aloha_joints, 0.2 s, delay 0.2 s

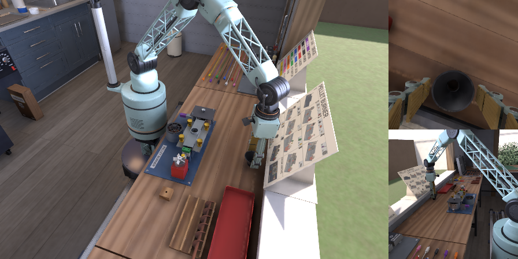R joints 120 42 84 0 54 136, -405 -761 62, 0 0 -100, 97 24 0, 90. Torso joints 22. Base. Camera -1151 -692 823, 72 21 -66, 30 -95 3
[2.092, 0.736, 1.466, 0.006, 0.938, 2.370, 0.51, 0.022, 0.000, 0.000, 0.000]

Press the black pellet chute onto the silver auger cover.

[2.093, 0.735, 1.467, 0.006, 0.936, 2.369, 0.28, 0.022, 0.000, 0.000, 0.000]
